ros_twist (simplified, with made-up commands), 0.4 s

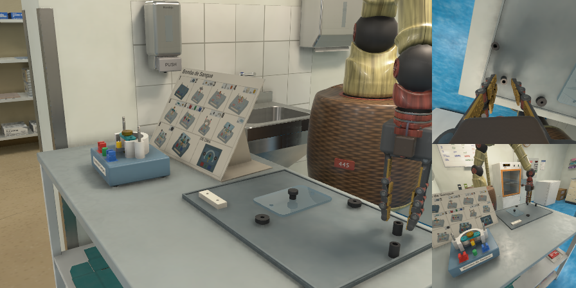R 551 239 53, 0 -1 -100, 0 -100 1, 36. Camera 1337 393 401, -76 -58 -28, -61 79 0

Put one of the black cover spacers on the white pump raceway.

twist: {linear: {x: 0.000, y: 0.000, z: -0.036}, angular: {x: 0.00, y: 0.00, z: 0.00}}
gripper: {position: 0.036}
